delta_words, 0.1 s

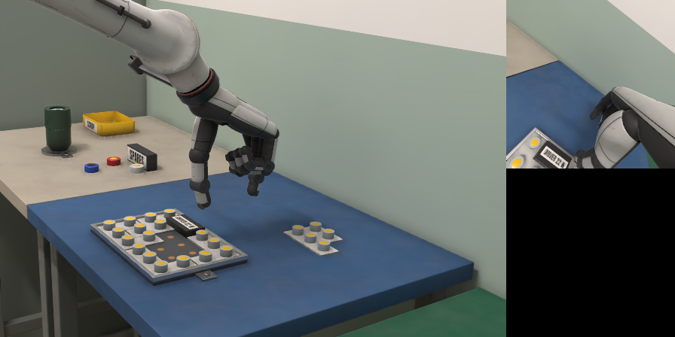R -25 376 1105, -1 100 4, 78 -2 63, 51, tips 21 17 177, 21 116 178, 9 61 106, -14 57 94, -31 56 84. Base. Camera 449, 1 29 96, 100 -4 0

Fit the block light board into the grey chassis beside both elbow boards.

R right 20 near 1 tipnear 1 cw 7 tipright 1 open 1t500500500i500500500m500500500r500500500l501500499 B500500500
